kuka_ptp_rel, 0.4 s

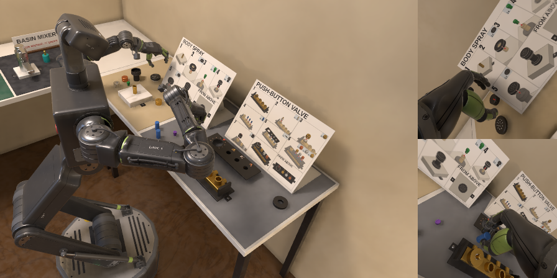R joints 90 34 -82 125 59 -84 71, 421 -34 158, 1 0 -100, 93 36 1, 12, tips 15 31 124, 24 57 125, 6 59 125, -10 43 56, -22 42 51. L joints -30 65 47 124 55 -62 12, 417 481 163, 31 22 -93, -95 5 -31, 56, tips 15 -11 124, 24 -82 125, 6 -83 125, -10 -40 66, -22 -39 60. Torso joints 380. Base. Camera 37 -1032 1037, 32 68 -66, 93 -36 8

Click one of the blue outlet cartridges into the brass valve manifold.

R: PTP_REL {A1 -1.56, A2 16.99, A3 -0.05, A4 4.50, A5 -0.97, A6 1.05, A7 0.07}
R: GRIP(0.0)
R: SET_thumb({thumb_x -1.0, thumb_y -5.3, thumb_z 2.1})
R: SET_index({index_x -0.1, index_y 2.1, index_z 0.3})
R: SET_middle({middle_x 0.2, middle_y 2.9, middle_z 1.0})
L: PTP_REL {A1 0.01, A2 -0.03, A3 0.04, A4 -0.15, A5 0.13, A6 0.06, A7 -0.17}
L: GRIP(56.2)
